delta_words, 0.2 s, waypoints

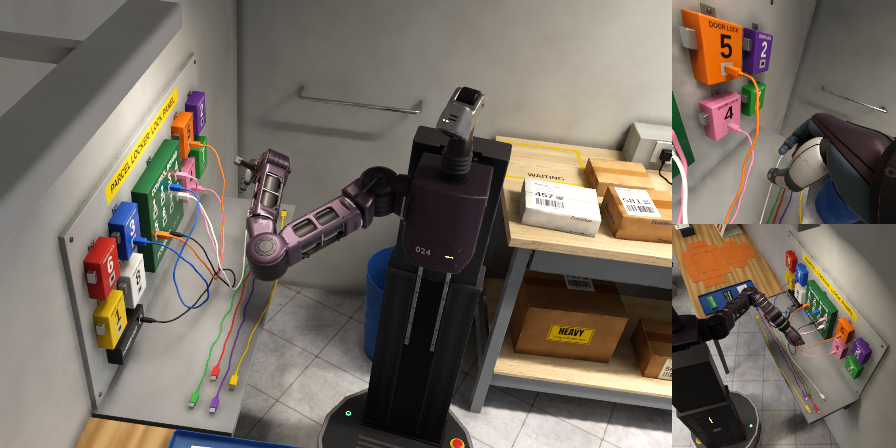R -169 1036 1557, -46 88 10, 4 -9 100, 11, tips 12 22 104, 13 56 105, 6 36 63, -9 34 56, -18 33 51. Base. Camera 2152, 5 59 80, 100 -8 0

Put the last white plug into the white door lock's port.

R right 23 down 22 away 26 tipaway 4 ccw 4 tipright 8 open 1t500500500i500500500m500500500r500500500l500500500 B500500500
